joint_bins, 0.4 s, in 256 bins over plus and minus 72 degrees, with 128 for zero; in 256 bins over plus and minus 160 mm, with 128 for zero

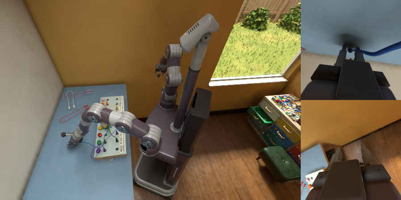R joints 62 -12 30 122 1 7 13, 235 -517 259, 26 -48 -84, -95 -28 -13, 60. L joints 5 64 7 81 59 -16 140, 639 292 18, 54 28 -79, -46 89 0, 28. Torso joints 670. Base. Camera -55 606 1043, 22 -68 -70, -94 -35 5

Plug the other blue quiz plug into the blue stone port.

128 128 128 128 128 128 128 164 128 128 128 128 128 128 128 1 128 128 128 128
